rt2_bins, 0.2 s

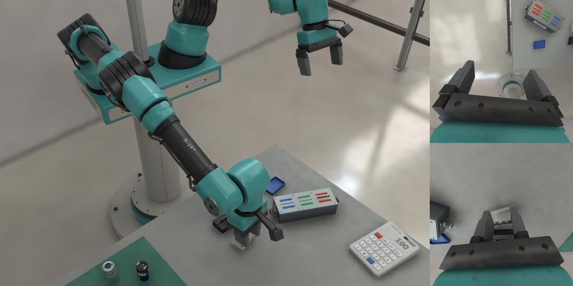R 819 -129 795, 5 1 -100, 26 -97 0, 34. L 625 254 1052, 39 -1 -92, -11 -99 -4, 94. Camera 1357 -553 1704, -64 40 -66, 54 84 -2

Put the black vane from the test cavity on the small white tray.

0 129 128 125 129 129 130 136 128 128 128 128 128 128 0
